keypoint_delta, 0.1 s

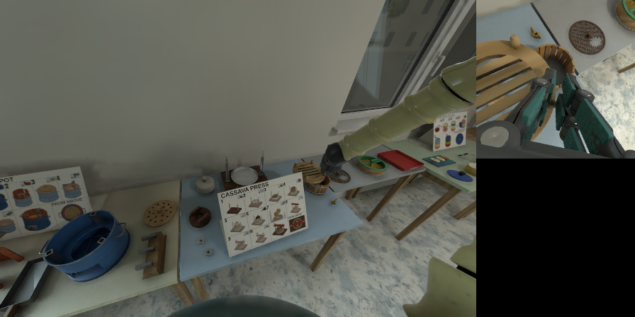R 459 539 628, 30 80 52, 87 0 -50, 12. Base. Camera 779, 0 60 80, 100 0 0

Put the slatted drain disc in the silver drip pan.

R465473529510499495489499507 B500500500
